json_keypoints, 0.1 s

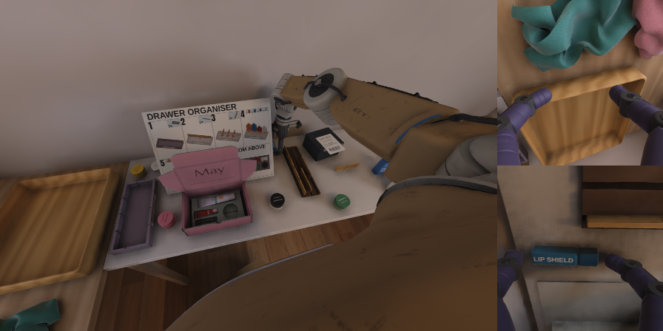R 499 -438 20, 4 8 -100, -93 38 -1, 85, tips 0 -68 146, 0 33 147. L 327 441 161, 36 19 -91, 31 90 31, 59, tips 0 38 146, 0 -37 147. Base. Head -32 52. Camera 82 -39 613, 52 -33 -79, -53 -85 0
{"right": {"points": [493.6, -447.3, 139.9, 547.2, -457.9, 20.9, 450.2, -418.4, 19.8], "thumb": [0.0, -67.9, 145.9], "index": [0.0, 33.3, 146.5]}, "left": {"points": [283.5, 418.6, 271.0, 339.0, 476.7, 173.6, 314.2, 405.7, 149.2], "thumb": [0.0, 38.3, 146.1], "index": [0.0, -37.3, 146.7]}, "base": [0.0, 0.0, 0.000], "head": [-0.557, 0.906]}

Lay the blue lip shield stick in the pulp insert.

{"right": {"points": [493.2, -447.8, 140.0, 546.7, -458.4, 21.1, 450.2, -419.1, 19.8], "thumb": [0.0, -67.5, 146.0], "index": [0.0, 33.0, 146.5]}, "left": {"points": [283.5, 418.5, 271.1, 339.1, 476.7, 173.6, 314.2, 405.5, 149.1], "thumb": [0.0, 38.8, 146.7], "index": [0.0, -37.6, 146.8]}}
